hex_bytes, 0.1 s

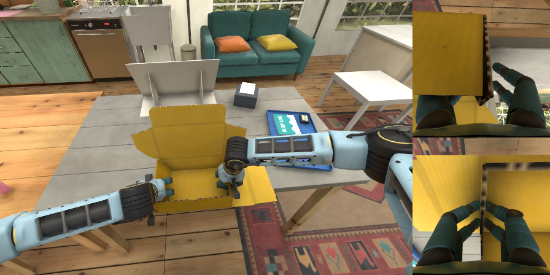R 79 589 342, -1 98 18, -100 0 -9, 0, tips 18 -7 130, 19 7 130, -19 8 131, -19 -7 131. L -168 565 313, -6 80 60, -99 1 -11, 49, tips 19 26 131, 19 -38 131, -19 -28 131, -19 27 131. Base. Head -6 46. Camera 1390, 0 72 69, 100 0 0

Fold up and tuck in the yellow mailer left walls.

800800800800800800FFF80080080080080080080080080080080080081A7F882E7FE90281699480080080080082B7FD800800800800800800800800800800800
